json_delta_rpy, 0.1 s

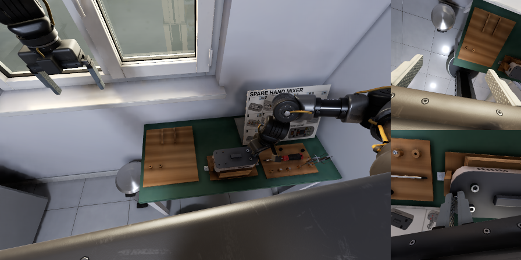R 379 -338 132, 0 0 -100, -23 97 0, 8. L 531 253 481, 0 0 -100, 0 -100 0, 110. Base. Camera 119 -12 800, 54 -10 -84, -18 -98 0

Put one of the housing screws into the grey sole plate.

{"right": {"position": {"x": 0.0, "y": 0.1, "z": 0.0}, "rotation": {"roll": -0.3, "pitch": 0.1, "yaw": -4.0}, "grip": 0.21}}
